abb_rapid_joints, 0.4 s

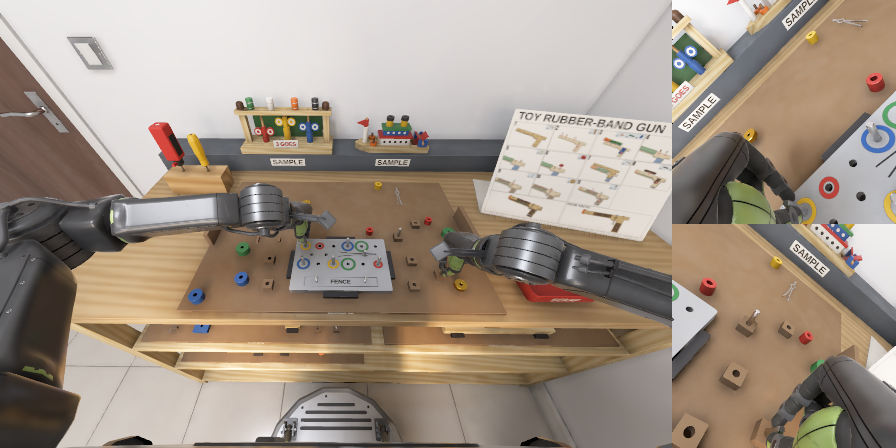R joints 64 72 -70 140 45 -80 73, 390 -251 49, 0 0 -100, 100 -8 0, 0, tips 15 36 124, 17 55 126, 6 44 69, -10 40 61, -21 40 55. L joints 86 39 -90 119 -131 76 -107, 473 81 59, 2 0 -100, -98 21 -2, 0, tips 16 -38 125, 16 -56 126, 6 -44 66, -10 -42 58, -22 -41 53. Torso joints 363. Base. Head 0 46. Camera 103 -1 493, 69 0 -72, 0 -100 0
T_ROB_R: MoveAbsJ [63.5,72.5,-70.3,139.8,45.4,-80.1,72.5], vmax, fine, tool0;
T_ROB_R: g_MoveTo 0.0;
T_ROB_R: Set_thumb [14.6,36.4,124.3];
T_ROB_R: Set_index [17.0,54.7,126.0];
T_ROB_R: Set_middle [6.4,43.6,68.7];
T_ROB_R: Set_ring [-9.7,40.4,61.2];
T_ROB_R: Set_little [-21.2,39.5,55.5];
T_ROB_L: MoveAbsJ [85.5,39.0,-90.5,118.8,-130.9,75.7,-106.9], vmax, fine, tool0;
T_ROB_L: g_MoveTo 0.0;
T_ROB_L: Set_thumb [16.1,-37.8,124.7];
T_ROB_L: Set_index [16.3,-56.2,125.6];
T_ROB_L: Set_middle [6.2,-44.2,65.6];
T_ROB_L: Set_ring [-10.4,-41.8,57.7];
T_ROB_L: Set_little [-21.8,-41.2,52.7];
Set_torso [363.3];
Set_base [0.0,0.0,0.0];
Set_head [0.1,46.0];

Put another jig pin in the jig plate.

T_ROB_R: MoveAbsJ [65.0,72.5,-69.0,140.1,47.8,-81.4,71.9], vmax, fine, tool0;
T_ROB_R: Set_thumb [15.9,44.5,121.8];
T_ROB_R: Set_index [18.1,45.8,122.9];
T_ROB_R: Set_middle [6.3,43.6,65.7];
T_ROB_R: Set_ring [-9.7,41.4,59.2];
T_ROB_R: Set_little [-21.2,40.6,53.5];
T_ROB_L: MoveAbsJ [84.9,39.0,-90.9,118.7,-131.7,75.3,-106.7], vmax, fine, tool0;
T_ROB_L: g_MoveTo 0.1;
T_ROB_L: Set_thumb [16.1,-43.8,122.7];
T_ROB_L: Set_index [16.3,-51.2,123.6];
T_ROB_L: Set_middle [6.2,-44.0,66.3];
T_ROB_L: Set_ring [-10.5,-42.0,57.5];
T_ROB_L: Set_little [-21.4,-40.8,53.4];
Set_base [0.0,0.1,0.0];
